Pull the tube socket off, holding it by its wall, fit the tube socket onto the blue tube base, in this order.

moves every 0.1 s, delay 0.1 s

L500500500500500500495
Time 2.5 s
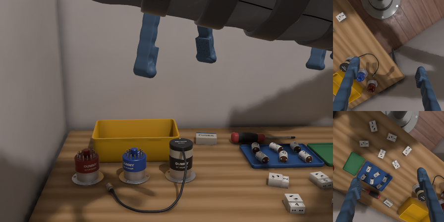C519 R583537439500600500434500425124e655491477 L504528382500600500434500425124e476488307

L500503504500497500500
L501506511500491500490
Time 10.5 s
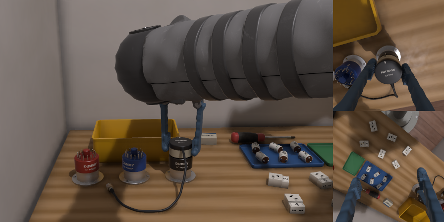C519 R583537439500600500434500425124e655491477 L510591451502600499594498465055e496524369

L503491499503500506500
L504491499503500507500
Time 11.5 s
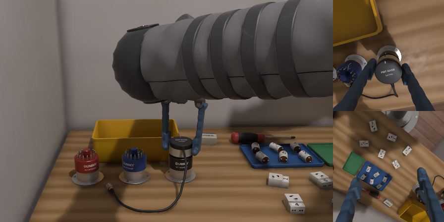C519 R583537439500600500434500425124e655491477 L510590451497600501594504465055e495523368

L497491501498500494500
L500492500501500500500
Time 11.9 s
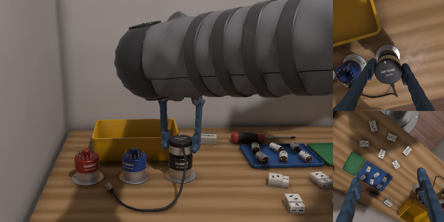C519 R583537439500600500434500425124e655491477 L510589451501600500594498465055e495523369

L500496500500500501500
hold
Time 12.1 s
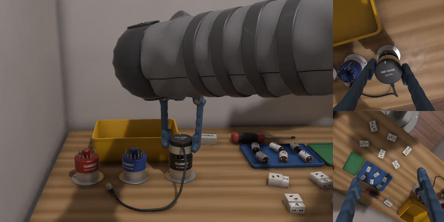C519 R583537439500600500434500425124e655491477 L510588451500600500594500465055e495523369

hold
hold
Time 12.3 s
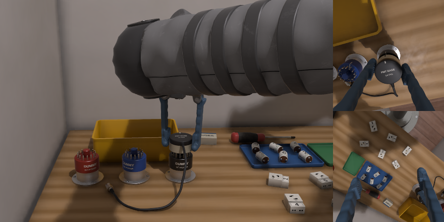C519 R583537439500600500434500425124e655491477 L510588451500600500594500465055e495522369

hold
L500492500
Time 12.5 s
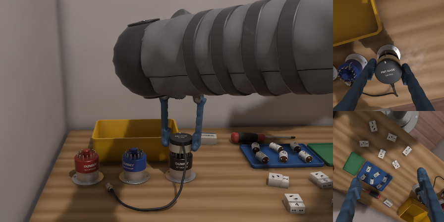C519 R583537439500600500434500425124e655491477 L510588451500600500594500465055e495522369

L497485500500502500500
L487482499500508500500
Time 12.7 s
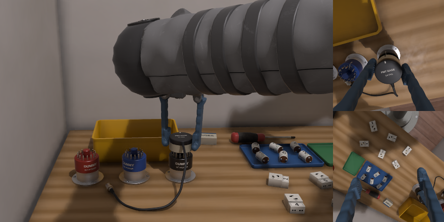C519 R583537439500600500434500425124e655491477 L510587451500600500594500465055e495522369

L476486498500514500500
L468492497499519500500
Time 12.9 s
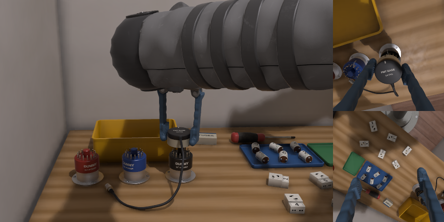C519 R583537439500600500434500425124e655491477 L507584451500600500592500461055e494519369

L465497497499521501500
L463499497500522501500
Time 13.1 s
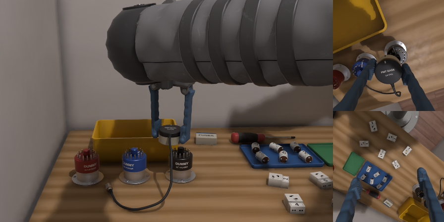C519 R583537439500600500434500425124e655491477 L502583450500600500587500450055e493517368

L462500497500523501500
L462501497500523501500
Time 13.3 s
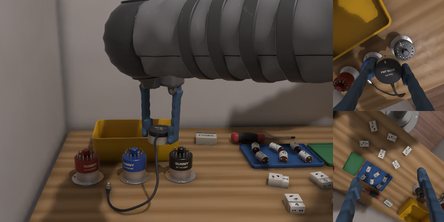C519 R583537439500600500434500425124e655491477 L496583450499600500580500440055e492515367

L464503497500522501500
L471508497500518501500
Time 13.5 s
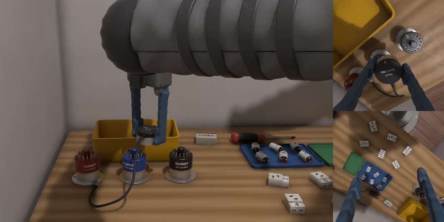C519 R583537439500600500434500425124e655491477 L489583450499600500571500429055e492514366

L478512498500513501500
L488510499
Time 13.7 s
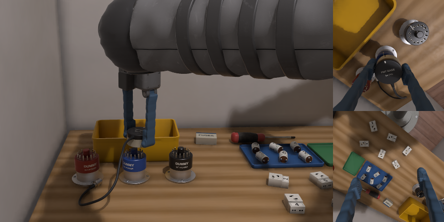C519 R583537439500600500434500425124e655491477 L484584449499600500563501422055e492514366

hold
L499502500500501500500
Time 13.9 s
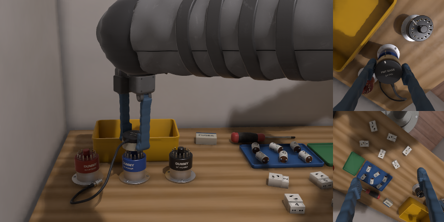C519 R583537439500600500434500425124e655491477 L482586449498600500560501420055e492514366

L500500500
hold
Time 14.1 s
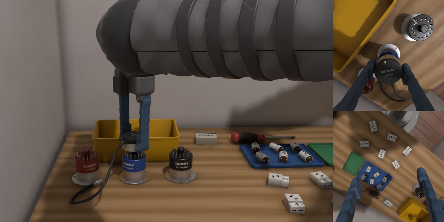C519 R583537439500600500434500425124e655491477 L482586449498600500559501420055e492515366

hold
L500500500
L500502500500500499500
L500504500
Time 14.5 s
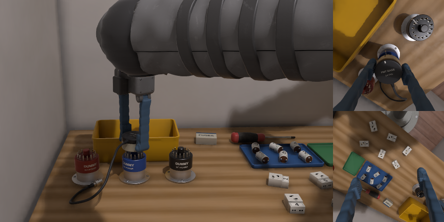C519 R583537439500600500434500425124e655491477 L482586449499600500559501420055e492515366

L500505500
L500506500
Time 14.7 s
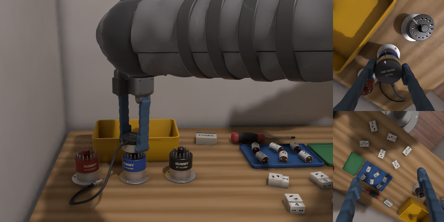C519 R583537439500600500434500425124e655491477 L482587449499600500559500420055e492515366

L500506500
L500507500
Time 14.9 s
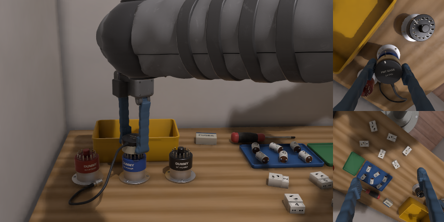C519 R583537439500600500434500425124e655491477 L482588449499600500559500420055e492515366

L500507500
L500509500e502509501
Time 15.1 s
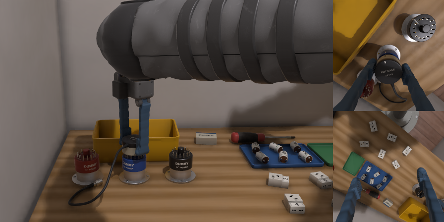C519 R583537439500600500434500425124e655491477 L482589449499600500559500420055e492516366

L500510500
L500512500
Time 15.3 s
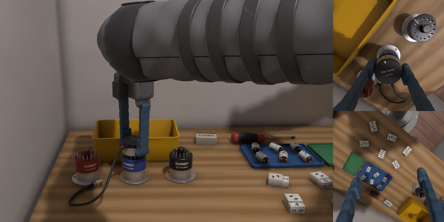C519 R583537439500600500434500425124e655491477 L482589449499600500559500420055e492516367

L500512500
L500513500
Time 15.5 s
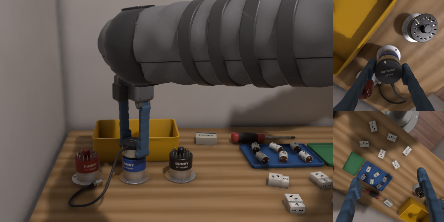C519 R583537439500600500434500425124e655491477 L482590449499600500559500420055e493518367

L500500500
hold
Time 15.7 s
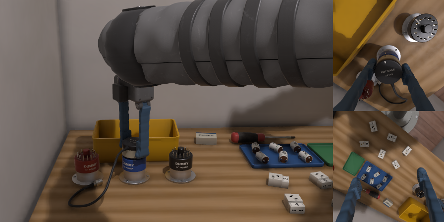C519 R583537439500600500434500425124e655491477 L482590449499600500560500420055e493518367

hold
hold
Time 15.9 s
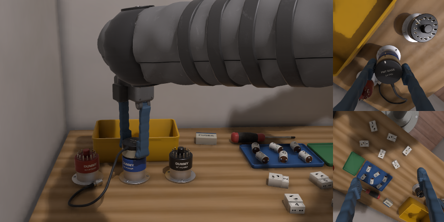C519 R583537439500600500434500425124e655491477 L482590449499600500559500420055e492518367

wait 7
L500499500500500500511
hold
hold
hold
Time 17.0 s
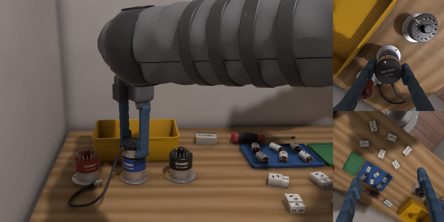C519 R583537439500600500434500425124e655491477 L482590449499600500559500420055e493518367

hold
hold
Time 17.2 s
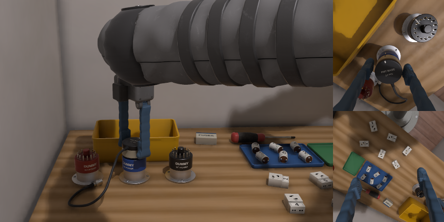C519 R583537439500600500434500425124e655491477 L482590449499600500559500420066e493518367

L500497499
L500489500500500499500
L500483500
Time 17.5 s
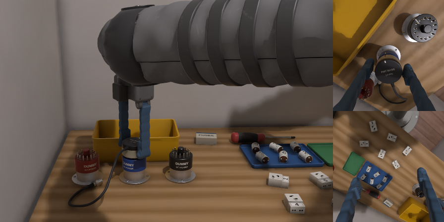C519 R583537439500600500434500425124e655491477 L482590449499600500559500420066e492517367

L500480501
L501483500
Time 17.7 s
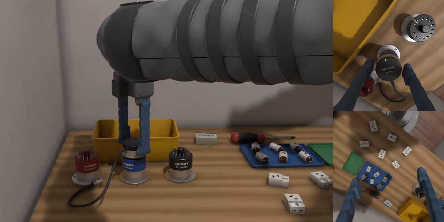C519 R583537439500600500434500425124e655491477 L482587449500600500559500420066e492516366

hold
hold
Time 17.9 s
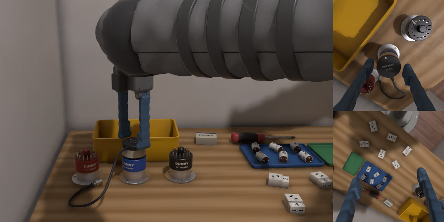C519 R583537439500600500434500425124e655491477 L482584449500600500559500420066e492514366

L500499500
L500500500500500500460
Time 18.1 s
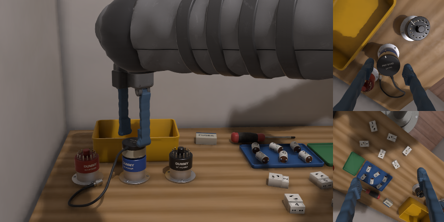C519 R583537439500600500434500425124e655491477 L482583449500600500559500420066e492513366

L500500500500500500460
L500500500500500500460
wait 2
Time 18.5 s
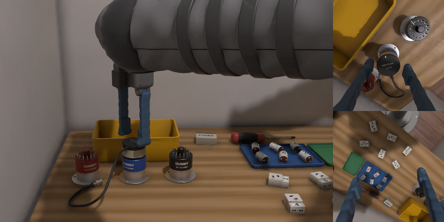C519 R583537439500600500434500425124e655491477 L482583449500600500559500420066e492513366

L500500500500500500463
hold
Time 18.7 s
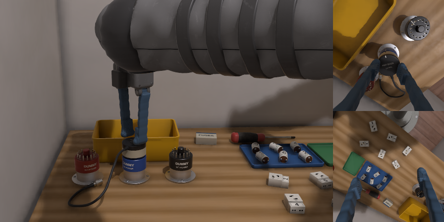C519 R583537439500600500434500425124e655491477 L482583449500600500559500420027e492513366

hold
hold
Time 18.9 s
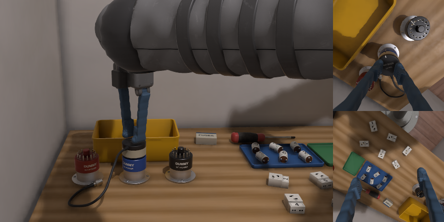C519 R583537439500600500434500425124e655491477 L482583449500600500559500420026e492513366

hold
hold
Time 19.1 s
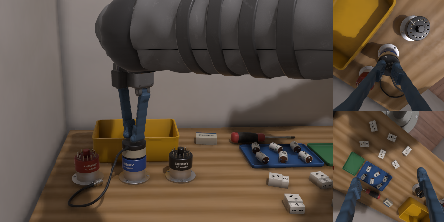C519 R583537439500600500434500425124e655491477 L482583449500600500559500420015e492513366

hold
L500501500
L500503500
L500506500
L500507500
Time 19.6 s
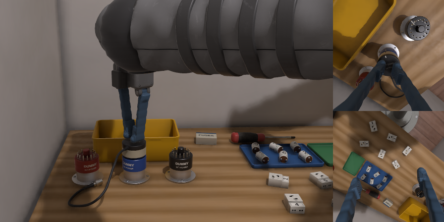C519 R583537439500600500434500425124e655491477 L482583449500600500559500420015e492514366

L500508500
L500507500
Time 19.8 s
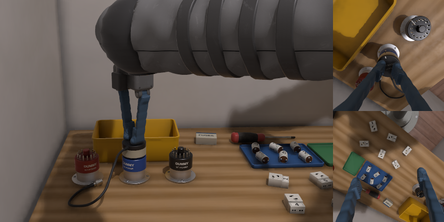C519 R583537439500600500434500425124e655491477 L482584449500600500559500420015e492514366

L500510500
L500512500
L500514500
L500517500
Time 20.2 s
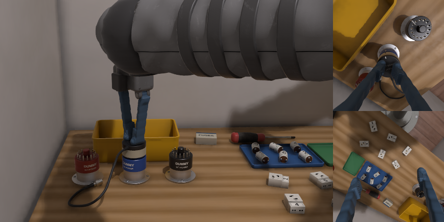C519 R583537439500600500434500425124e655491477 L482584449500600500560500420015e492514367

L500519500
L500521500
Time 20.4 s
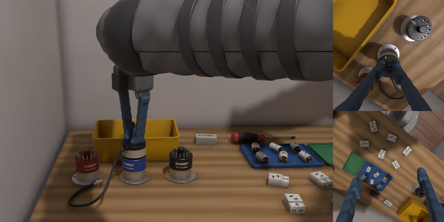C519 R583537439500600500434500425124e655491477 L482585449500600500560500420015e492514367

L500522500
L500522500
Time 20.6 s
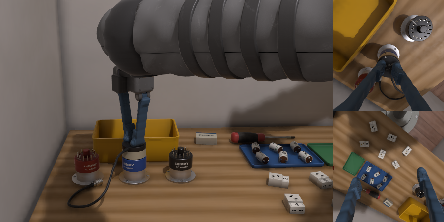C519 R583537439500600500434500425124e655491477 L482586449500600500560500420015e492515367

L500524500
L499501501
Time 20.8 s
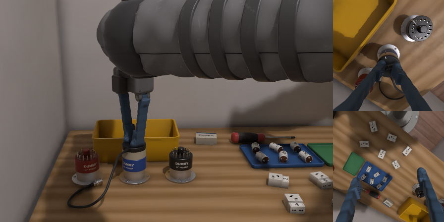C519 R583536438500600500434500425124e655491477 L482586449500600500560500420015e492515367

hold
hold
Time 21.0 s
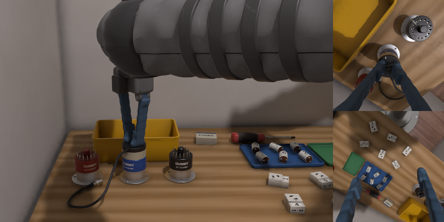C519 R583536438500600500434500425124e655491477 L482586449500600500560500420015e492515367

L500502500
hold
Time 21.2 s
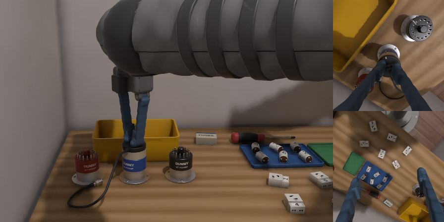C519 R583537439500600500434500425124e655491477 L482586449500600499560499420015e492515367

hold
L501500500
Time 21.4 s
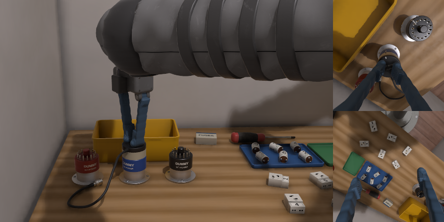C519 R583537439500600500434500425124e655491477 L482586449500600500560500420015e492515367

L500498500
hold
L500498500
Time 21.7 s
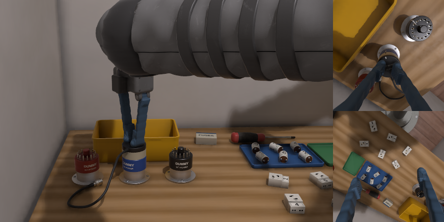C519 R583537439500600500434500425124e655491477 L482586449500600500560500420015e492515367

hold
hold
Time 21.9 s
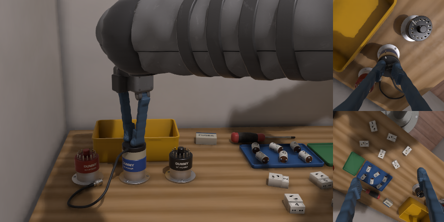C519 R583537439500600500434500425124e655491477 L482585449500600500559500420015e492514367

L500492500500500500511
L500484500500500500536
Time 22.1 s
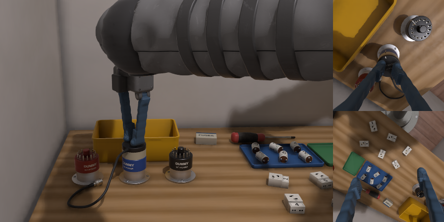C519 R583537439500600500434500425124e655491477 L482585449500600500559500420015e492514367

L500471500
L500462500500500500540
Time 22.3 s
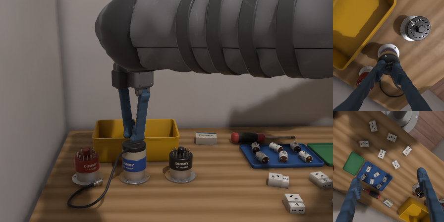C519 R583537439500600500434500425124e655491477 L482582449500600500559500420015e492513366

L500456500500500500540
L500457500500500500540
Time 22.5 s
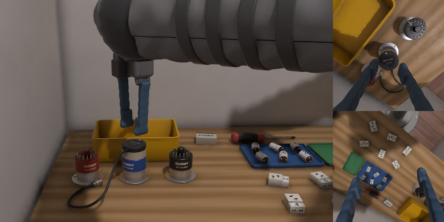C519 R583537439500600500434500425124e655491477 L482575449500600500559500420058e491510366

L500464500
L500473499
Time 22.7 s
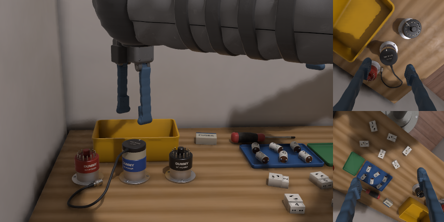C519 R583537439500600500434500425124e655491477 L482568449500600500559500420084e491505366

L500484500
hold
